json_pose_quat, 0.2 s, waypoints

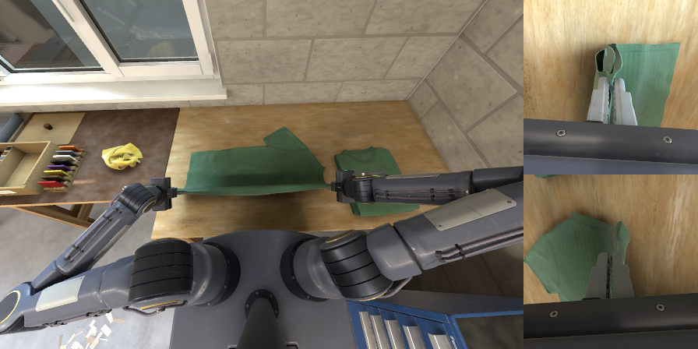R 359 -308 894, 49 0 -87, -87 -1 -49, 3. L 358 330 896, 49 0 -87, 87 1 49, 4. Base. Head -2 61. Camera 37 -3 1583, 48 -2 -87, -4 -100 0
{"right": {"position": [0.359, -0.308, 0.894], "rotation": [0.180, -0.686, 0.682, -0.178], "gripper": 0.003}, "left": {"position": [0.358, 0.330, 0.896], "rotation": [0.180, 0.682, 0.686, 0.181], "gripper": 0.004}, "base": [0.000, 0.000, 0.000], "head": [-0.042, 1.064]}

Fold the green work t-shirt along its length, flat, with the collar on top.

{"right": {"position": [0.339, -0.308, 0.873], "rotation": [0.158, -0.692, 0.686, -0.158], "gripper": 0.000}, "left": {"position": [0.338, 0.331, 0.875], "rotation": [0.157, 0.687, 0.691, 0.160], "gripper": 0.000}, "head": [-0.044, 1.063]}
